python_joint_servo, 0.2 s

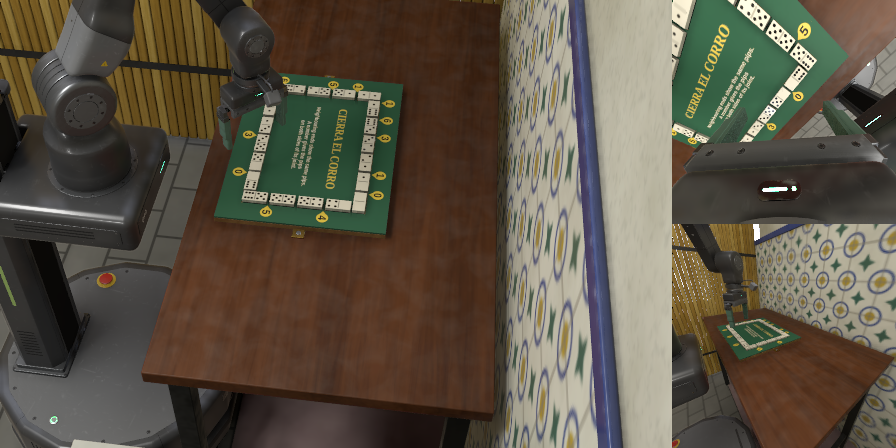R joints -37 31 121 0 28 84, 343 130 129, 0 0 -100, -73 -68 0, 110. Torso joints 480. Base. Camera 659 -1175 1373, -8 66 -75, 99 13 1
arm.servo_j([-0.644, 0.542, 2.112, -0.006, 0.488, 1.469])
arm.gripper.move(0.110)
torso.move(0.480)
base.move(0.000, 0.000, 0.000)

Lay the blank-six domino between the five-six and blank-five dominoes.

arm.servo_j([-0.690, 0.485, 2.066, -0.006, 0.591, 1.193])
